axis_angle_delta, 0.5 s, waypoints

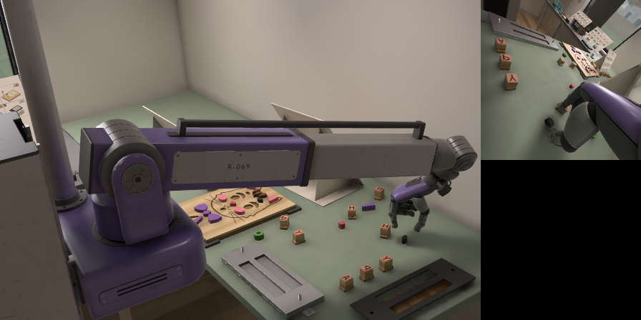R 722 33 51, 0 0 -100, -62 78 0, 19, tips 16 21 122, 15 75 123, 6 36 87, -9 31 79, -18 32 70. Base. Camera -182 -1002 883, 38 83 -42, 89 -45 -9

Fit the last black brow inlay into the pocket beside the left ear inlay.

position: 0.0 0.1 -3.2; rotation: -0.10 0.16 -0.98 0.5; gripper: 1.2; thumb: -0.1 0.6 0.0; index: 0.0 -0.2 0.0; middle: 0.0 0.0 0.0; ring: 0.0 0.0 -0.1; little: 0.0 0.0 0.0
base: 0.0 0.0 0.0
